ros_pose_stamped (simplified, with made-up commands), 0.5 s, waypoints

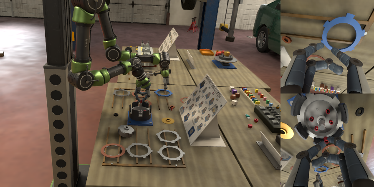R 360 4 937, -4 20 -98, -96 26 9, 0, tips 0 -12 146, 12 9 148, -12 -21 97. L 549 315 892, 18 -9 -98, 0 100 -9, 0, tips 0 19 146, 12 -17 147, -12 22 97. Base. Camera 296 -1569 1650, 3 92 -40, 100 -1 5
right_pose: {position: {x: 0.3602, y: 0.0035, z: 0.9367}, orientation: {x: -0.601, y: 0.792, z: 0.091, w: 0.046}}
right_gripper: {position: 0.0000}
right_thumb: {thumb_x: 0.0000, thumb_y: -0.0119, thumb_z: 0.1464}
right_index: {index_x: 0.0115, index_y: 0.0086, index_z: 0.1476}
right_middle: {middle_x: -0.0115, middle_y: -0.0212, middle_z: 0.0972}
left_pose: {position: {x: 0.5490, y: 0.3145, z: 0.8920}, orientation: {x: -0.002, y: 0.995, z: -0.045, w: 0.090}}
left_gripper: {position: 0.0000}
left_thumb: {thumb_x: 0.0000, thumb_y: 0.0195, thumb_z: 0.1456}
left_index: {index_x: 0.0115, index_y: -0.0169, index_z: 0.1469}
left_middle: {middle_x: -0.0115, middle_y: 0.0217, middle_z: 0.0975}
base: {forward: 0.0000, left: 0.0000, turn_left: 0.000}

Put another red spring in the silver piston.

right_pose: {position: {x: 0.3601, y: 0.0040, z: 0.9126}, orientation: {x: -0.607, y: 0.788, z: 0.093, w: 0.046}}
right_thumb: {thumb_x: 0.0000, thumb_y: -0.0034, thumb_z: 0.1431}
right_index: {index_x: 0.0115, index_y: -0.0050, index_z: 0.1414}
right_middle: {middle_x: -0.0115, middle_y: -0.0213, middle_z: 0.0968}
left_pose: {position: {x: 0.5489, y: 0.3145, z: 0.8920}, orientation: {x: -0.002, y: 0.995, z: -0.045, w: 0.090}}
left_gripper: {position: 0.0001}
left_thumb: {thumb_x: 0.0000, thumb_y: 0.0200, thumb_z: 0.1456}
left_index: {index_x: 0.0115, index_y: -0.0170, index_z: 0.1469}
left_middle: {middle_x: -0.0115, middle_y: 0.0211, middle_z: 0.0969}
base: {forward: 0.0002, left: 0.0001, turn_left: 0.000}
